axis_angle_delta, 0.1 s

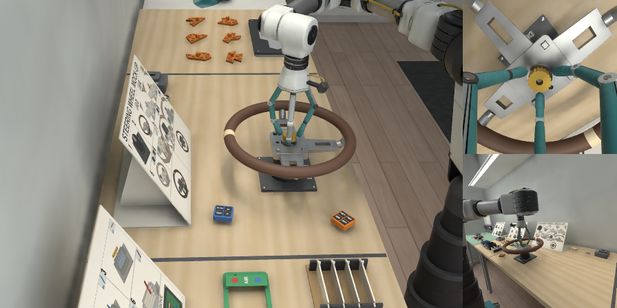R 402 -242 133, 0 0 -100, 95 30 0, 44, tips 0 -28 200, 25 14 199, -24 14 199. Base. Camera 675 1003 957, -8 -81 -58, -100 8 2

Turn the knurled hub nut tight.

position: 0.0 0.0 0.0; rotation: 0.02 0.00 1.00 0.6; gripper: 4.4; thumb: 0.0 0.0 0.0; index: 0.0 0.0 0.0; middle: 0.0 0.0 0.0
base: 0.0 0.0 0.0
